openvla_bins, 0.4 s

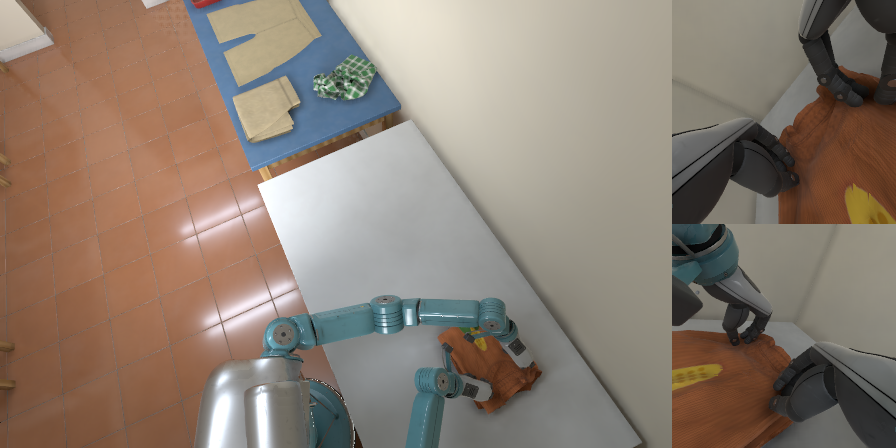R 406 448 1142, 36 15 92, 85 37 -39, 8, tips 15 35 124, 21 58 125, 4 59 125. L 524 384 1159, 34 36 87, -58 -65 50, 8, tips 15 -35 125, 21 -58 125, 4 -58 125. Base. Camera 2118, -12 -45 -88

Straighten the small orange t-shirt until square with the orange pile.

129 132 127 128 128 128 23 128 128 128 128 128 128 128 128 128 129 132 127 128 128 128 22 128 128 128 128 128 128 128 128 128 128 128 128
